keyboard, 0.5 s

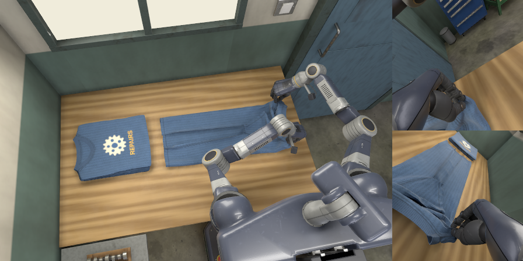R 419 1226 684, 0 100 0, -100 0 -9, 0, tips 15 42 125, 21 54 126, 2 49 125, -13 47 122, -28 49 109. L 462 1225 467, -1 100 -1, -97 -1 -25, 0, tips 16 -33 123, 21 -46 124, 4 -46 125, -13 -47 122, -28 -49 109. Base. Camera 1314, 1 92 39, 100 -2 0

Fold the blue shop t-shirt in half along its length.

R> a25 r2 s5 L> a24 r3 s4
